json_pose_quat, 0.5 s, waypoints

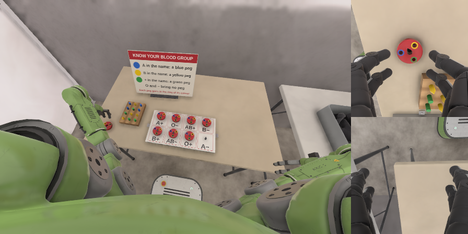R 270 -526 110, 0 0 -100, 1 100 0, 126, tips 18 -74 147, 18 74 147, -18 74 147, -18 -74 147. L 392 503 66, 0 -1 -100, 100 -2 0, 62, tips 19 39 147, 18 -39 146, -18 -39 146, -18 39 146. Base. Camera 97 11 765, 49 8 -87, 16 -99 0
{"right": {"position": [0.270, -0.526, 0.110], "rotation": [0.000, 0.003, 1.000, 0.001], "gripper": 0.126, "thumb": [0.018, -0.074, 0.147], "index": [0.018, 0.074, 0.147], "middle": [-0.018, 0.074, 0.147], "ring": [-0.018, -0.074, 0.147]}, "left": {"position": [0.392, 0.503, 0.066], "rotation": [0.005, 0.713, 0.701, -0.002], "gripper": 0.062, "thumb": [0.019, 0.039, 0.147], "index": [0.018, -0.039, 0.146], "middle": [-0.018, -0.039, 0.146], "ring": [-0.018, 0.039, 0.146]}, "base": [0.000, 0.000, 0.000]}

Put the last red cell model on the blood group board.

{"left": {"position": [0.393, 0.507, 0.018], "rotation": [0.002, 0.709, 0.705, 0.001]}}
